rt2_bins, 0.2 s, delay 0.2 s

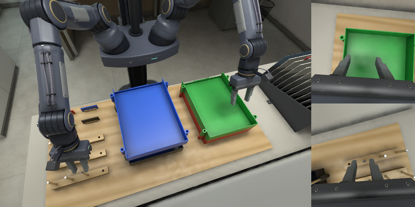R 690 -363 125, 40 -6 -91, -16 -99 0, 30. L 600 328 165, 42 0 -91, 0 -100 0, 60. Base. Camera 861 -148 749, -50 17 -85, 28 96 3

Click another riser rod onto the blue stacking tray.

0 128 128 119 128 128 128 186 128 143 118 128 129 127 116 128 128 128
